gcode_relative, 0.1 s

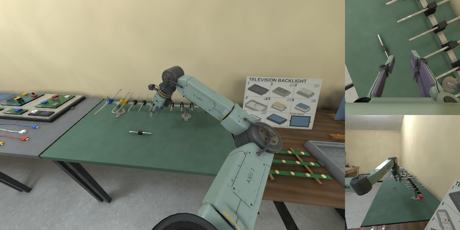R 715 237 135, 15 45 -88, 96 -30 1, 38. Base. Camera 240 21 506, 77 19 -61, 24 -97 0

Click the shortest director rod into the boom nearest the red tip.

G91 G1 X-8.9 Y11.1 Z-4.3 A0.0 B0.0 C4.0 S38.2
